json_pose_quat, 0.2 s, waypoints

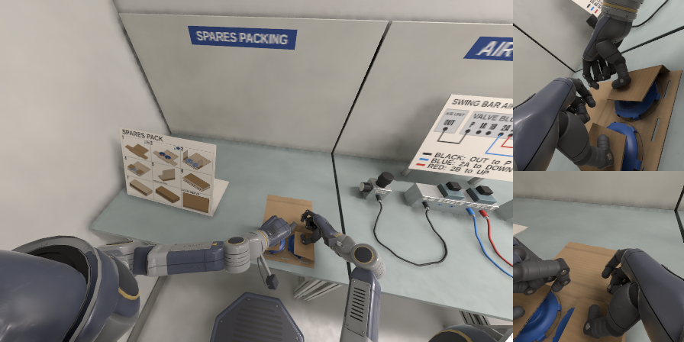R 402 -106 32, 6 64 -77, 100 2 9, 28, tips 16 17 106, 16 78 107, 6 44 74, -10 41 66, -21 39 60. L 362 -39 42, 32 -17 -93, -64 69 -35, 29, tips 16 -16 107, 16 -77 108, 6 -44 75, -10 -40 66, -22 -39 60. Base. Camera 110 13 657, 66 11 -74, 16 -99 0
{"right": {"position": [0.402, -0.106, 0.032], "rotation": [0.210, -0.648, -0.681, -0.269], "gripper": 0.028, "thumb": [0.016, 0.017, 0.106], "index": [0.016, 0.078, 0.107], "middle": [0.006, 0.044, 0.074], "ring": [-0.010, 0.041, 0.066], "little": [-0.021, 0.039, 0.060]}, "left": {"position": [0.362, -0.039, 0.042], "rotation": [0.121, -0.370, 0.910, -0.142], "gripper": 0.029, "thumb": [0.016, -0.016, 0.107], "index": [0.016, -0.077, 0.108], "middle": [0.006, -0.044, 0.075], "ring": [-0.010, -0.040, 0.066], "little": [-0.022, -0.039, 0.060]}, "base": [0.000, 0.000, 0.000]}

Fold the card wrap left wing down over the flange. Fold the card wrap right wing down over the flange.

{"right": {"gripper": 0.029, "thumb": [0.015, 0.017, 0.106], "ring": [-0.010, 0.041, 0.065]}, "left": {"position": [0.358, -0.045, 0.042], "rotation": [0.169, -0.309, 0.928, -0.121], "index": [0.016, -0.077, 0.107], "little": [-0.021, -0.039, 0.059]}, "base": [0.000, 0.000, -0.001]}
